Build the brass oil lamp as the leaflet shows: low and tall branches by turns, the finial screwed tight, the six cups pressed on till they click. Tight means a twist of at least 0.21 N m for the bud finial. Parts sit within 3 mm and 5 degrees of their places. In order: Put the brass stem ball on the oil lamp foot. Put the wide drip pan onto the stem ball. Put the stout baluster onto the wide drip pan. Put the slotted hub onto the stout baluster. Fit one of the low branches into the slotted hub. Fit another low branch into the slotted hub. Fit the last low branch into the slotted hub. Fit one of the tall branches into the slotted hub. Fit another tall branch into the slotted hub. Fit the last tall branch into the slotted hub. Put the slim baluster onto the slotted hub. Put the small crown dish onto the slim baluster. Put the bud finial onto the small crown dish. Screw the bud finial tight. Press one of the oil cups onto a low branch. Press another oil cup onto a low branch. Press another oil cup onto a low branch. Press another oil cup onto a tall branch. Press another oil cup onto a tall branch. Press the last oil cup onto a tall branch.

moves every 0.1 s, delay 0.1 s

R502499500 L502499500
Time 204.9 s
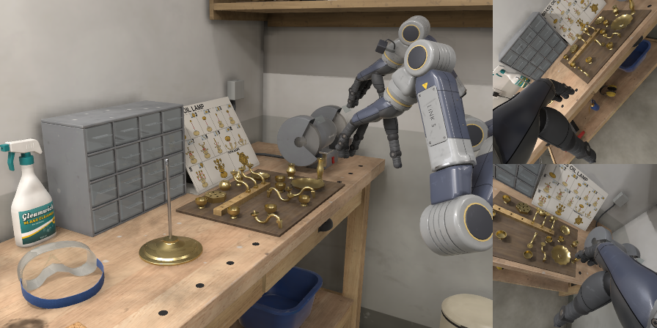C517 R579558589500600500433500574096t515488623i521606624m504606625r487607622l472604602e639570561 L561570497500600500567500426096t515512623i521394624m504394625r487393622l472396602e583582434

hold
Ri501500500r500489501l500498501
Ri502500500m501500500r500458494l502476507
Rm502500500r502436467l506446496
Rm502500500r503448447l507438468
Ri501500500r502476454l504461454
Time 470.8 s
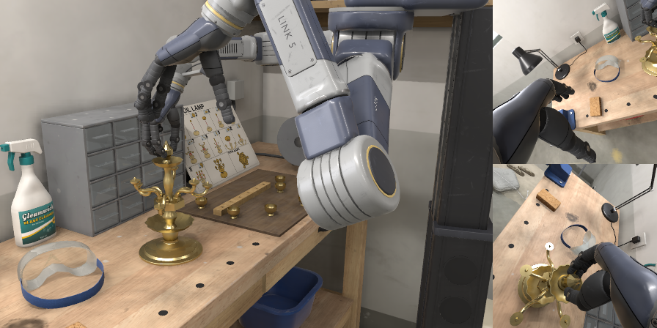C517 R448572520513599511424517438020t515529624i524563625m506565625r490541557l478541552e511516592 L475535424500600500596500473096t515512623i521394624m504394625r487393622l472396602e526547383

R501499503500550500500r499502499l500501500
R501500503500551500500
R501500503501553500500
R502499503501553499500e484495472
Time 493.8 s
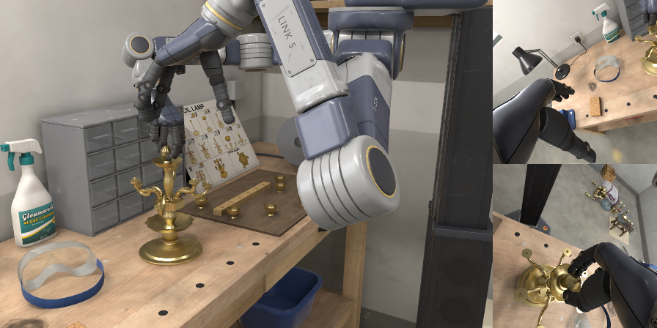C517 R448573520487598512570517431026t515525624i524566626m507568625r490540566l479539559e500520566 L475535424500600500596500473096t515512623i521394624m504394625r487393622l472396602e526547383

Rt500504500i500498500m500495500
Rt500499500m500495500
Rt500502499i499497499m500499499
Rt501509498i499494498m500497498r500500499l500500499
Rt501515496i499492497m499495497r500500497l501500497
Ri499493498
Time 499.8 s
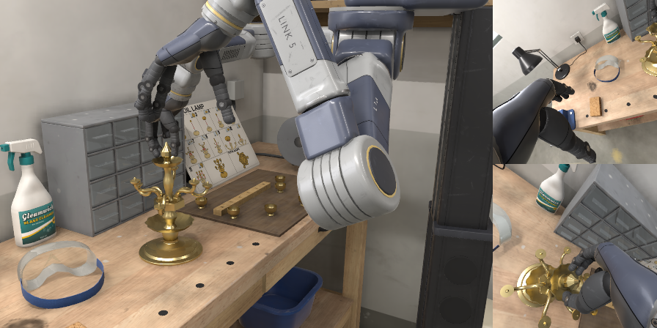C517 R448574520516599493412517545036t515521624i524572625m507573625r490540566l478539559e505512582 L475535424500600500596500473096t515512623i521394624m504394625r487393622l472396602e526547383

R502499500499449500500
R502499500499450500500e512509519
R502499499499451500500
R501499499499452500500
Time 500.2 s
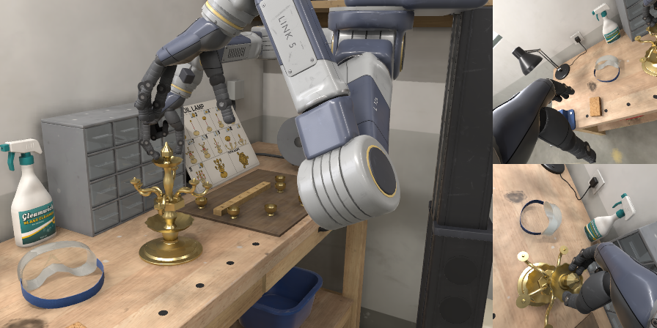C517 R448573520517598506406518471036t515521624i524572625m507573625r490540566l478539559e510516590 L475534424500600500596500473096t515512623i521394624m504394625r487393622l472396602e527547383

R502500499500452500500e502515501
R502500500500452500500
R502499500499451500500e493512488
R503499500499449500500
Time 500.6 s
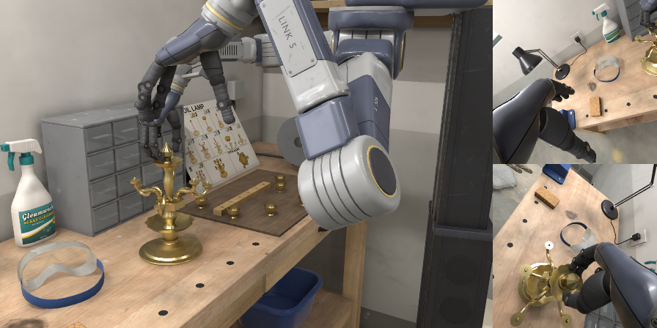C517 R448573520510598516449518416036t515521624i524572625m507573625r490540566l478539559e510522588 L475535424500600500596500473096t515512623i521394624m504394625r487393622l472396602e526547383

R503499501500449501500
R503500501500450500500e484498470
R503500501500455500500
R503499501500461500500
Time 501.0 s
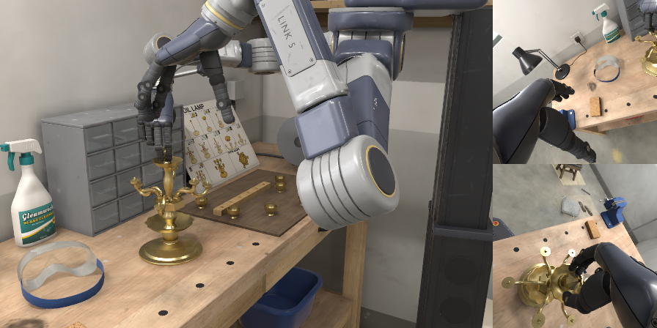C517 R448573520497598517520518404036t515521624i524572625m507573625r490540566l478539559e504522577 L475535424500600500596500473096t515512623i521394624m504394625r487393622l472396602e526547383

R503499501500472500500
R502499501500484500500
R501500502500493501500
hold
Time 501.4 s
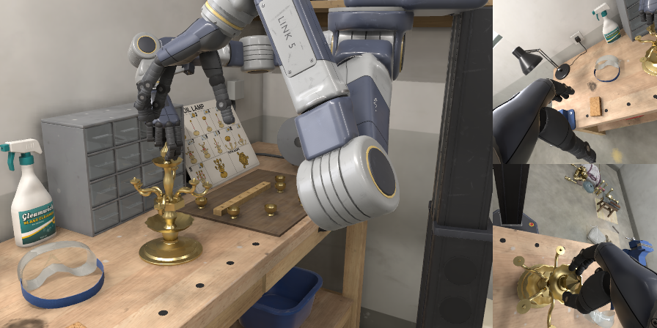C517 R448573520491599515553517417036t515521624i524572625m507573625r490540566l478539559e501521570 L475535424500600500596500473096t515512623i521394624m504394625r487393622l472396602e526547383

R502499501
R502499500500500500500
Rt500503500i500497500m500497500
Rt500505500i500495500m500495500
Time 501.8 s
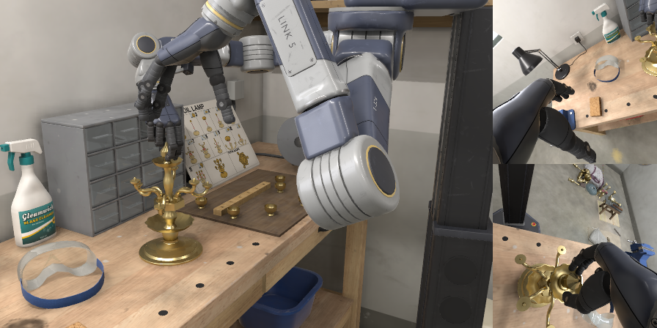C517 R448573520491598515554517417036t515521624i524572625m507573625r490540566l478539559e501521570 L475535424500600500596500473096t515512623i521394624m504394625r487393622l472396602e526547383

hold
Rt500504500i500495500m500495500
Rt500504500i500495500m500495500
Rt500504500i500495500
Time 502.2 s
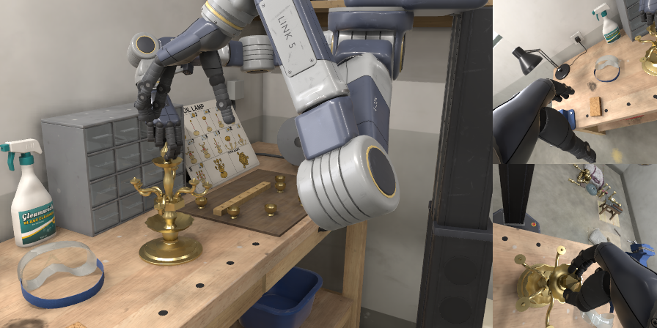C517 R448573520491598515554517417025t515526624i524567625m507567625r490540566l478539559e501521570 L475535424500600500596500473096t515512623i521394624m504394625r487393622l472396602e526547383

Rt500499500i500499500m499500500
Rt501512497i499494498m499495498r500500499l501500499
Rt503526491i498488496m499489495r500500497l501500497
Rt504536485i497483494m500484493
R502499501500501500500r500500497
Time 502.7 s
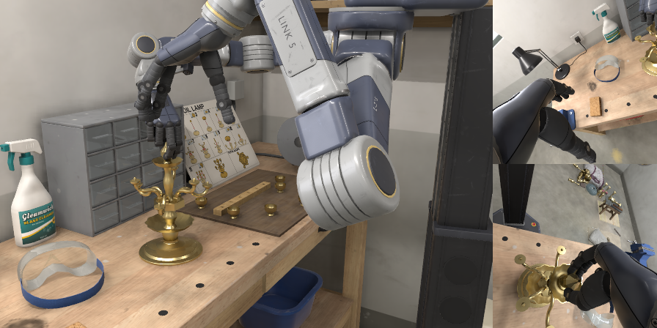C517 R448573520491598515554517417020t515529624i524564625m506564624r490540564l479539558e501521570 L475535424500600500596500473096t515512623i521394624m504394625r487393622l472396602e526547383

R502499501500505500500t504534485i497481493m500484493r500500497l501500498
R502499501500511500500l501501498
R502499500500520500500r500500497l500501498e505500514
R501499501501528500500t506534485r500501497l500500498
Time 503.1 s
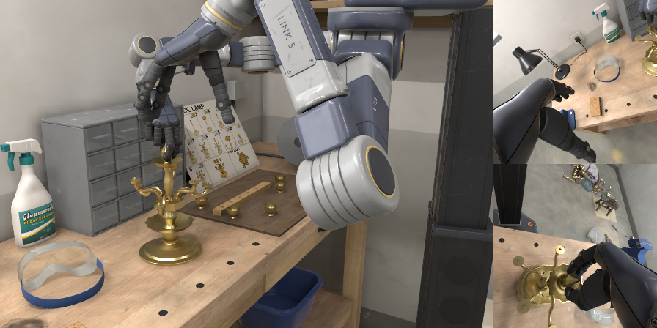C517 R448573520493599516543517411019t514529624i525563625m507564624r490540561l479540555e503522574 L475535424500600500596500473096t515512623i521394624m504394625r487393622l472396602e526547383

R501499501501534501500
R501499501500537501500r500501497l500501498e511501524
R501499501500538500500
R501499501500538500500
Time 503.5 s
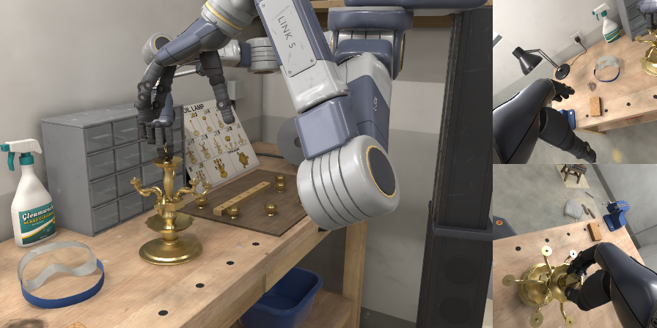C517 R448573520502598518493518402019t514529624i525563625m507564624r490541558l478541553e507522585 L475535424500600500596500473096t515512623i521394624m504394625r487393622l472396602e526547383

R501499501500539501500r500501499l500501499
R501499501500539500500e507489513
R501499501500539500500
R501499501501539500500t507534484r499501499l500500499
